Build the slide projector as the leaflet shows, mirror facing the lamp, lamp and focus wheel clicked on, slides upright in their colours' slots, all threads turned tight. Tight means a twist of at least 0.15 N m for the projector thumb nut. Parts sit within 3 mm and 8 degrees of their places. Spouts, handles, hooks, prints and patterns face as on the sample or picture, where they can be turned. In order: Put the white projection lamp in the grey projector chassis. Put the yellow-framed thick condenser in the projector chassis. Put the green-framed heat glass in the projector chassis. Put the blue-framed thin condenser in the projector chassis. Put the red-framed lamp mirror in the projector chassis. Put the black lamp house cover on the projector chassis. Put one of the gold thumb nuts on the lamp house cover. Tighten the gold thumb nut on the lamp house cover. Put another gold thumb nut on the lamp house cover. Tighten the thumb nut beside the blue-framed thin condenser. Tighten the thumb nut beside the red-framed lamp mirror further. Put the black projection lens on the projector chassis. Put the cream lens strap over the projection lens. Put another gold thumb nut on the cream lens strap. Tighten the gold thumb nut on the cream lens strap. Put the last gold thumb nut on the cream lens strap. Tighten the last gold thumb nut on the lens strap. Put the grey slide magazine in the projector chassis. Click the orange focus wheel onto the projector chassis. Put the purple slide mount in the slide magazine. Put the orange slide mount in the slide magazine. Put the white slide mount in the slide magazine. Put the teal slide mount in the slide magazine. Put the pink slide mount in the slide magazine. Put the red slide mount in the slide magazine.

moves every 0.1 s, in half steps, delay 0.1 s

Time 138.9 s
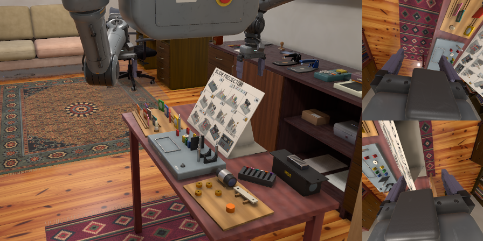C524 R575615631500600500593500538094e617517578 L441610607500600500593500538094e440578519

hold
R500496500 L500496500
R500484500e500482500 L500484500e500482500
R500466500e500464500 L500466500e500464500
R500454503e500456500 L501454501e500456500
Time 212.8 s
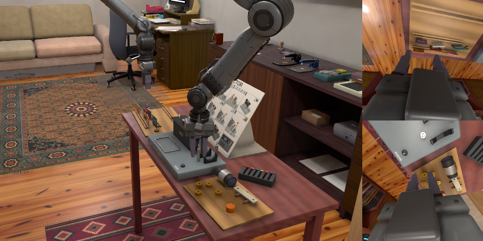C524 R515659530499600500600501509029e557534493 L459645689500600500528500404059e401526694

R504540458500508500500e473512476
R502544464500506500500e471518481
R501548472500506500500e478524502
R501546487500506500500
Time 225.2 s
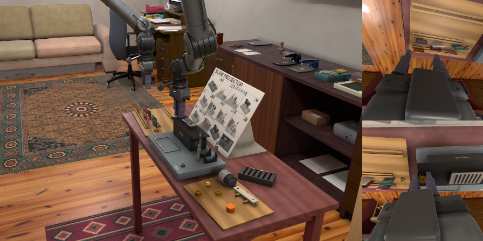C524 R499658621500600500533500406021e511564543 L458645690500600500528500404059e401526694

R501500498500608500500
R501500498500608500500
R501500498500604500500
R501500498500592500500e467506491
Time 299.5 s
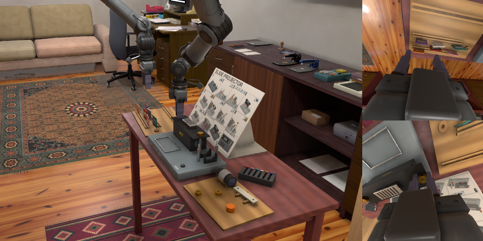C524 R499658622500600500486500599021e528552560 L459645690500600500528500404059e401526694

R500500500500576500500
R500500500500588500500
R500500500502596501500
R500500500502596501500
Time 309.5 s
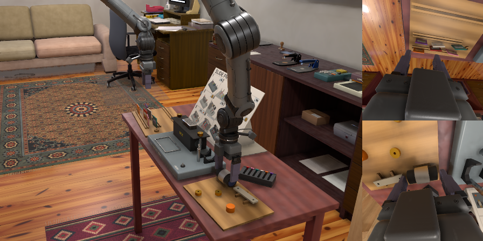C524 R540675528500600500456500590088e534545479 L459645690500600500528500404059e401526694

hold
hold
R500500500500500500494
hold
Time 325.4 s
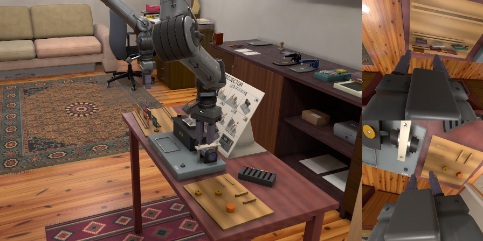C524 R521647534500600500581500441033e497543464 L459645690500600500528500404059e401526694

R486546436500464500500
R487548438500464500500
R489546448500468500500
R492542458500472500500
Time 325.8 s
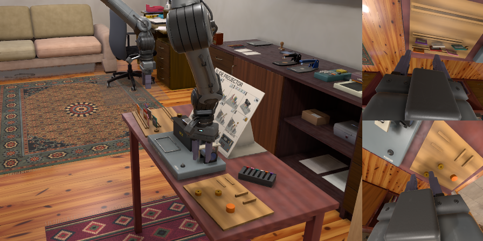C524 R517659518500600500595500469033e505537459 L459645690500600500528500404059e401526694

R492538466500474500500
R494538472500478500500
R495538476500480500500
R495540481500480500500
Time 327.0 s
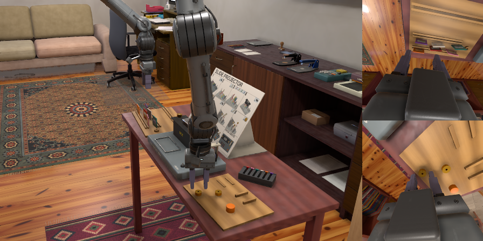C524 R515676508500600500600500500033e506542464 L459645690500600500528500404059e401526694

R497524501
R500524500
R500522500
R500520500
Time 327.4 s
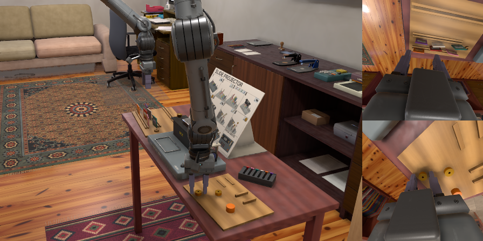C524 R515681508500600500600500499033e505546467 L459645690500600500528500404059e401526694

R500512500
hold
hold
R500500500498500499467
R500500500
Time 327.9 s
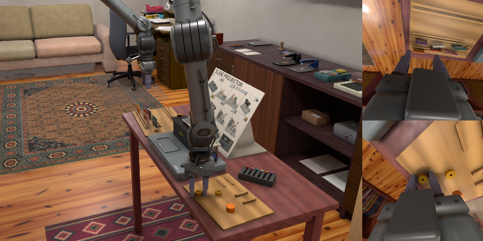C524 R515682508500600500600500499033e505547468 L459645690500600500528500404059e401526694

hold
hold
hold
hold
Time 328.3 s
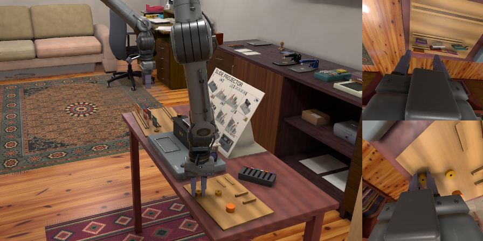C524 R515682508500600500600500499021e505547468 L459645690500600500528500404059e401526694

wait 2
R499478502
R500454506500496500500
R502432522500490500500
R505418545500484500500
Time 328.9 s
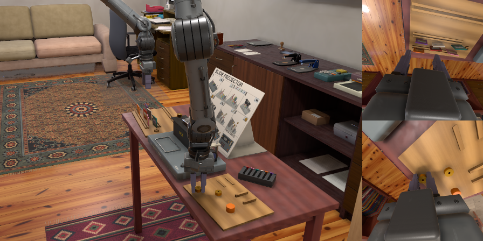C524 R515676509500600499600500502021e507542463 L459645690500600500528500404059e401526694

R505420567500480500500
R503430581499478502500
R504440595499478502500
R506448600500478500500
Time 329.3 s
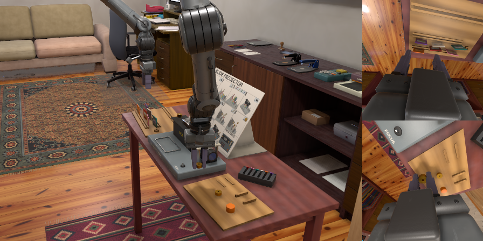C524 R515659525500600499599500517021e511541463 L459645690500600500528500404059e401526694

R505458602500478500500
R504464599500478500500
R504476588500482500500
R504492569500486500500
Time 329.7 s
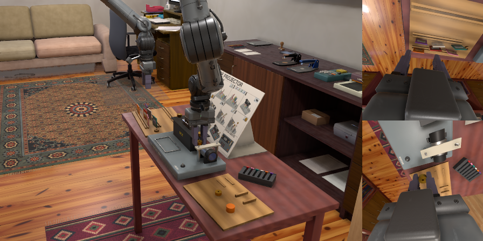C524 R517650547501600499594500533021e511550473 L459645690500600500528500404059e401526694

R503512540500492500500
R500524515500496500500
R499520502
hold
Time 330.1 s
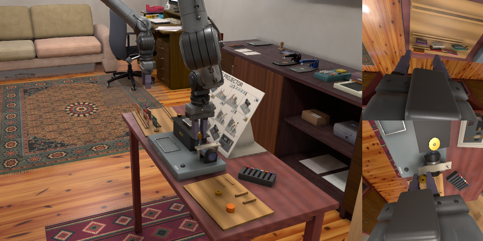C524 R517653554500600499592500538021e512553479 L459645690500600500528500404059e401526694

hold
hold
R501510498
R501520498502500501500
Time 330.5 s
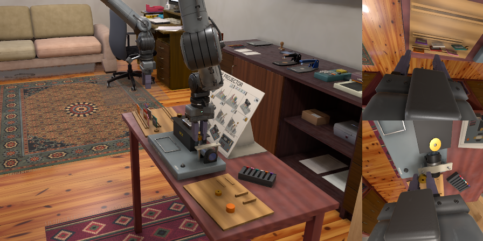C524 R517654554500600499592500538021e512553479 L459645690500600500528500404059e401526694

R500522500
R498522499
R499520502
R500516500
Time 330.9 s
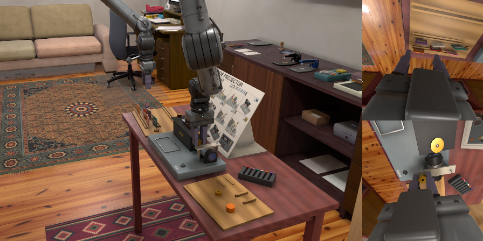C524 R517658554500600500592500538021e512554480 L459645690500600500528500404059e401526694

R500510500
hold
hold
R500502500499528502500
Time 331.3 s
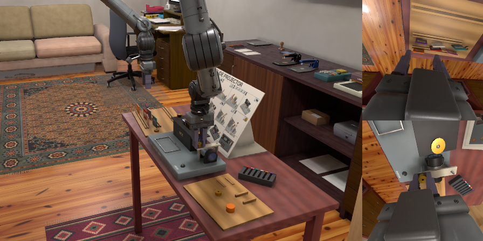C524 R517660554500600500592500538021e513554481 L459645690500600500528500404059e401526694

R500502500499560502500
R500502500500582500500
R499502502500596500500
R499502502500604500500
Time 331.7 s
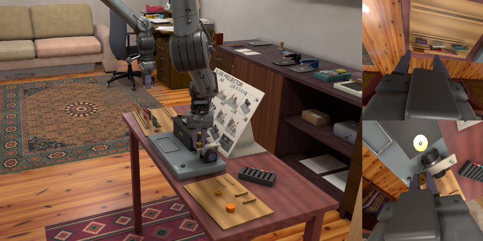C524 R517660554500600500598500482021e500556481 L459645690500600500528500404059e401526694

R499502502500606500500
R499502502499606502500
R499502502499606502500
R499502502500606500500
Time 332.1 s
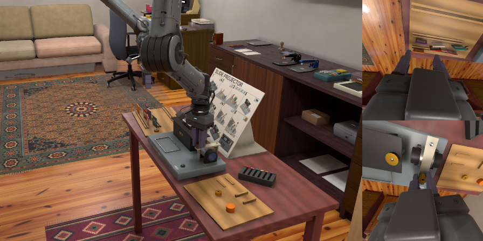C524 R517660554499600500564500423021e487557484 L459645690500600500528500404059e401526694

R499502502500604500500
R499502502502606501500
R499502502500606500500e434498550
R499502502500606500500
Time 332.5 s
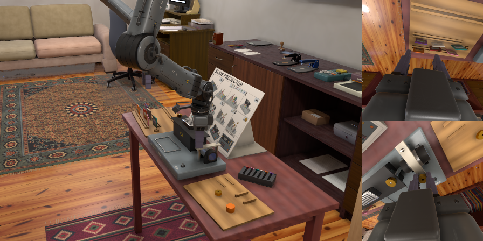C524 R517660554499600500491500400021e470558493 L459645690500600500528500404059e401526694

R499502502500602500500
R499502502500590500500
R497502501500572500500
R497502501500542500500
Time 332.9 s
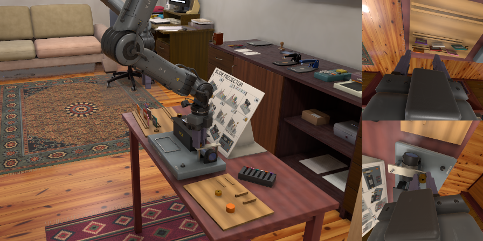C524 R517660554500600500425500434021e457556508 L459645690500600500528500404059e401526694

hold
hold
hold
R497502501500504500510
R497502501500500500508
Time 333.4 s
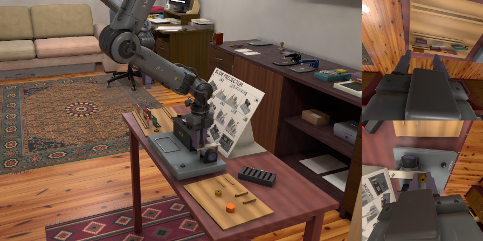C524 R517660554500600500420500439021e455556510 L459645690500600500528500404059e401526694

R499502502502474501500e514502476
R499502502502444501500
R500502500500418500500
R501500498500402500500
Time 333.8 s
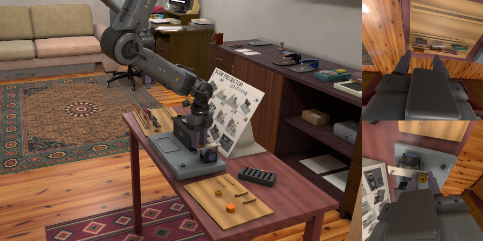C524 R517660554499600501434500425029e459557505 L458645690500600500528500404059e401526694

R501498498500396500500
R500498500500394500500
R500500500502394501500
R500500500502396501500
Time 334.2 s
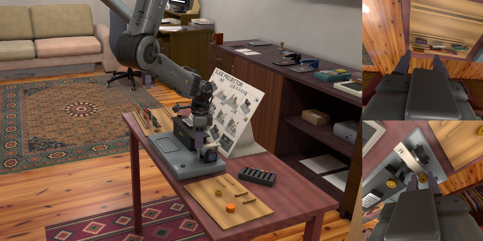C524 R517660554500600500516500401029e476558489 L459645690500600500528500404059e401526694

R500500500500396500500
R500500500500396500500
R500500500502396501500e585494477
R500500500502396501500
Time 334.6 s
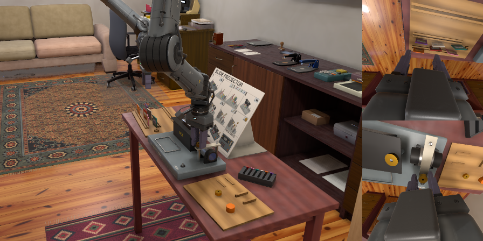C524 R517660554500600500582500443029e493557482 L459645690500600500528500404059e401526694

R502500501500396500500
R500500500500396500500
R500500500500396500500
R500500500499396502500
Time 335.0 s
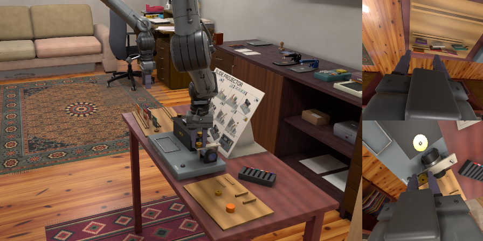C524 R517660554500600500598500520029e512554481 L459645690500600500528500404059e401526694

R499500502499396502500
R499500502500396500500
R500500500500396500500
R500500500502396501500
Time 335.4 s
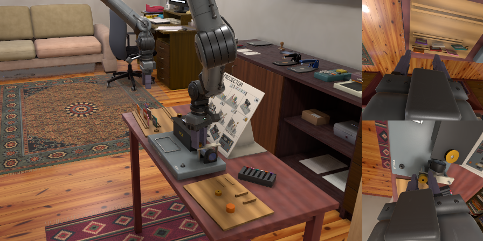C524 R517660554500600500562500579029e523552483 L459645690500600500528500404059e401526694

R500500500502396501500
R500500500500396500500
R499500502500394500500
R500500500500394500500
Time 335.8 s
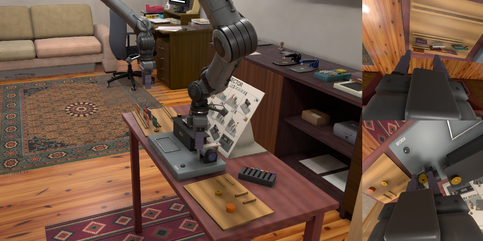C524 R517660554500600500487500599029e535549488 L459645690500600500528500404059e401526694

R501500498500396500500
R500500500500396500500
R499498502500394500500
R501498503500398500500
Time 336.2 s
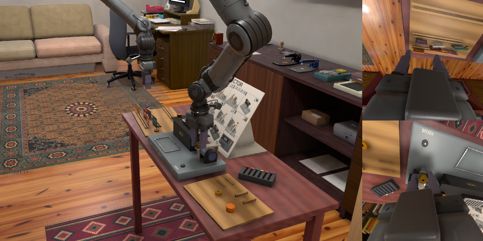C524 R517660554500600501419500559029e545546494 L459645690500600500528500404059e401526694

R500500500500412500500
R500500500500428500472
R500500500500456500500
hold
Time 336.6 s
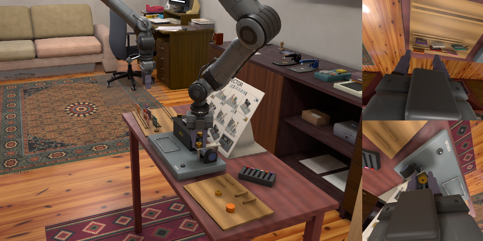C524 R517660554500600501400500495029e552543501 L459645690500600500528500404059e401526694

R498500499499524502500
R500500500499558502500
R500500500500584500500
R500500500500600500500
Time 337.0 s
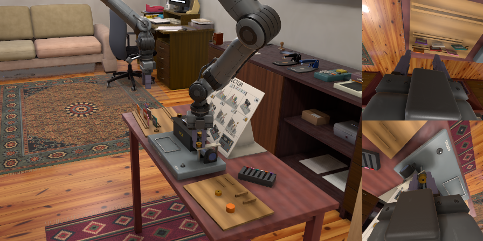C524 R517660554500600501401500517022e548544497 L459645690500600500528500404059e401526694

R500500500500604500500
R500500500500604500500
R500500500500606500500
R500500500499606502500
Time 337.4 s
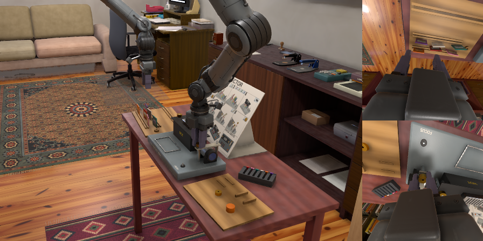C524 R517660554500600500443500582022e540547490 L459645690500600500528500404059e401526694

R500500500499606502500
R500500500500606500500
R500500500500606500500
R500500500500604500500
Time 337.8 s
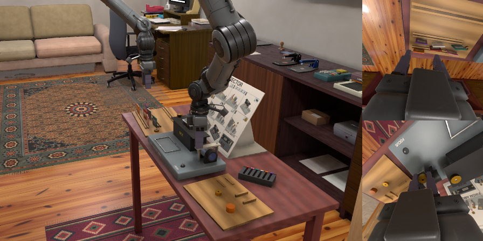C524 R517660554500600500520500598022e529551485 L459645690500600500528500404059e401526694

R500500500500604500500
R501500498500604500500
R501500498500606500500
R501500498500606500500
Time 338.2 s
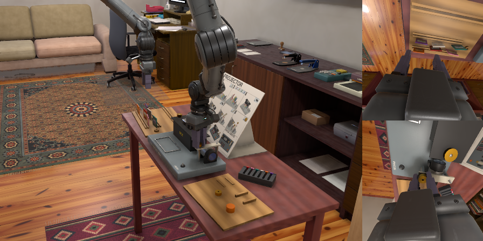C524 R517660554500600500584500554022e516554481 L458645690500600500528500404059e401526694

R500500500500606500500
R500500500499604502500
R500500500499604502500
R500500500499604502500
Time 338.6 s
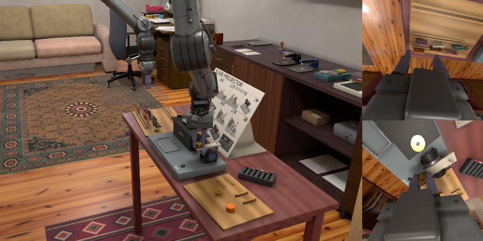C524 R517660554500600500599500485022e503556481 L458645690500600500528500404059e401526694

R500500500499604502500
R500500500500606500500
R500500500500606500500
R500500500500604500500
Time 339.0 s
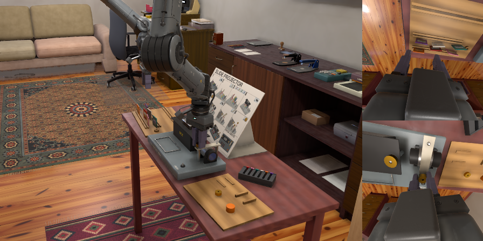C524 R517660554500600500549500413022e481557486 L459645690500600500528500404059e401526694

R500500500500604500500
R500500500499604502500
R500500500499604502500
R500500500500602500500
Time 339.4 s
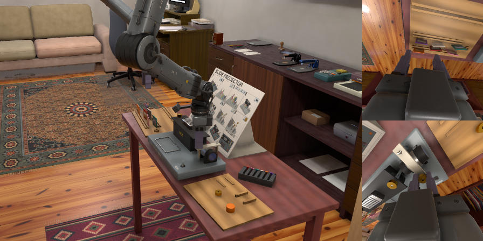C524 R517660554499600500481500402022e468557494 L458645690500600500528500404059e401526694

R500500500500588500500
R500500500500570500500
R498500499500540500500
hold
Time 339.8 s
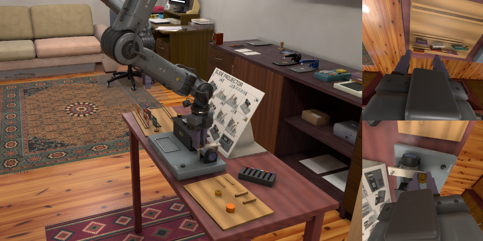C524 R517660554499600501424500435022e457556508 L459645690500600500528500404059e401526694

hold
hold
R500500500500500500510
R500500500500498500507
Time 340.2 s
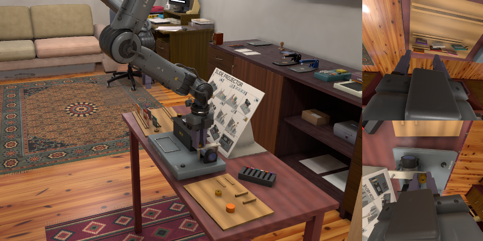C524 R517660554500600501420500440022e456556509 L459645690500600500528500404059e401526694

R500500500500474500500
R500500500500442500500e531506452
R500500500500416500500
R500500500500400500500
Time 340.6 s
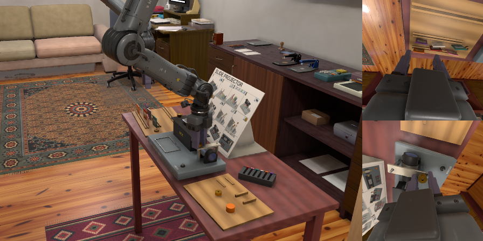C524 R517660554500600500448500415029e462557501 L458645690500600500528500404059e401526694

R500500500502396501500
R500500500502396501500
R500500500500394500500
R500500500500394500500e579500455
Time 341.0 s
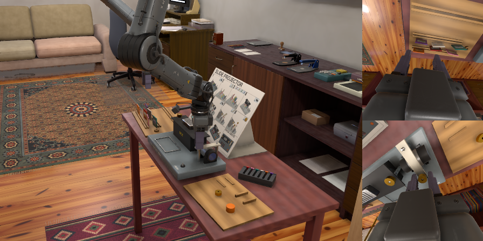C524 R517660554500600500526500403029e476558488 L459645690500600500528500404059e401526694

R502500501502396501500
R502500501502396501500
R499500502500396500500
R499500502500396500500
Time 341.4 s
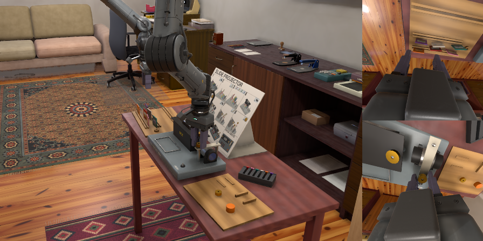C524 R517660554500600500582500443029e489557483 L459645690500600500528500404059e401526694

R500500500499396502500
R500500500499396502500
R500500500502396501500
R500500500502396501500
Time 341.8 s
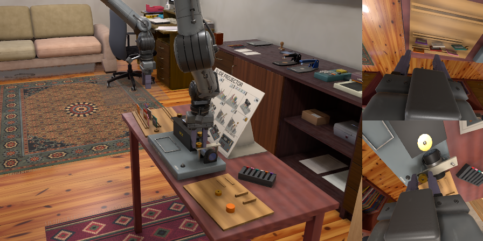C524 R517660554500600500596500530029e512554481 L459645690500600500528500404059e401526694

R500500500500396500500
R499500502500396500500
R499500502500394500500
R500500500500396500500
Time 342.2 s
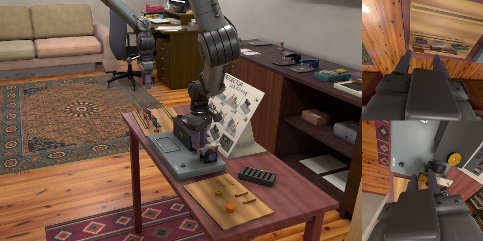C524 R517660554501600500545500589029e526551484 L459645690500600500528500404059e401526694

R500500500500396500500
R500500500500394500500
R499500502499394502500
R500500500499396502500
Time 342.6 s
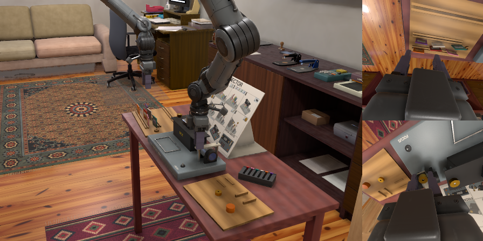C524 R517660554501600500476500597029e535549488 L459645690500600500528500404059e401526694

R500498500502396501500
R500498500500396500500
R500500500500396500500
R499500502502398501500
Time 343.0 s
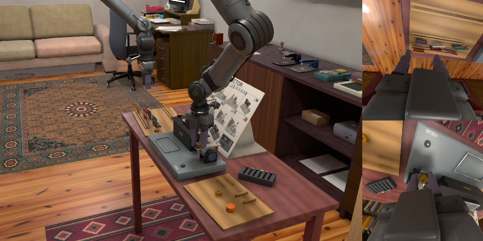C524 R517660554500600500409500542029e547545496 L459645690500600500528500404059e401526694

R500500500500410500500
R500500500500428500472
R499500502500456500500
R500500500500488500500
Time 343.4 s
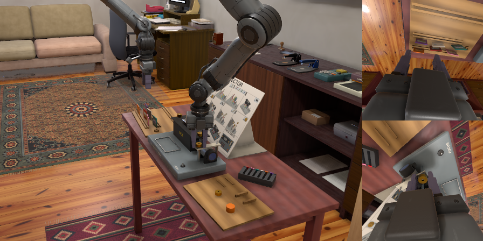C524 R517660554500600501400500491029e552543501 L459645690500600500528500404059e401526694

R500500500500524500500
R500500500500556500500
R500500500500582500500
R500500500500600500500
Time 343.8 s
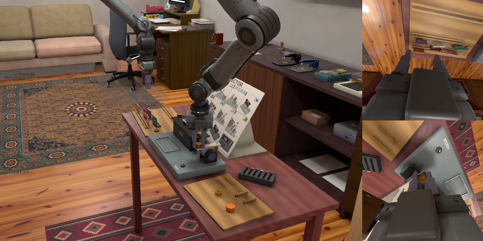C524 R517660554500600501403500526022e549544498 L459645690500600500528500404059e401526694

R500500500499606502500
R500500500499606502500
R500500500500606500500
R500500500500606500500
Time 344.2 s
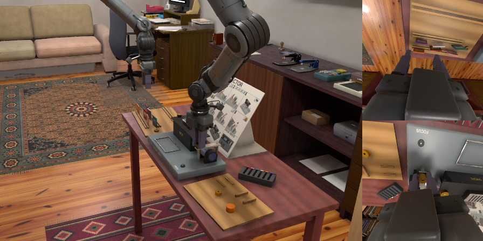C524 R517660554500600500443500582022e542547492 L459645690500600500528500404059e401526694

R500500500500604500500
R500500500500606500500
R500500500500606500500
R500500500500604500500
